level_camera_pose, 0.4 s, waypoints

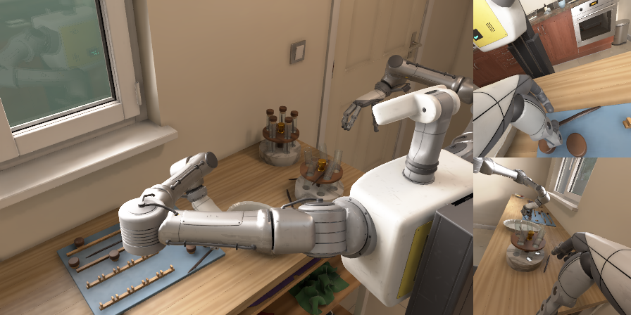R 459 774 1408, -12 93 -35, -97 -18 -16, 104, tips 9 -10 133, 25 112 135, 6 113 135, -11 113 131. L -92 918 946, -11 98 -18, -86 0 51, 6, tips 17 -34 122, 18 -67 123, 7 -47 80, -11 -43 72. Base. Camera 1799, 0 54 84, 100 1 0
R615694602488593465403482484104t500500500i500500500m500500500r500500500 L477729486489598482414500551006t500500500i500500500m500500500r500500500 B500500500

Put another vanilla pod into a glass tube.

L477736487489598482415500552006i500501500r500500499
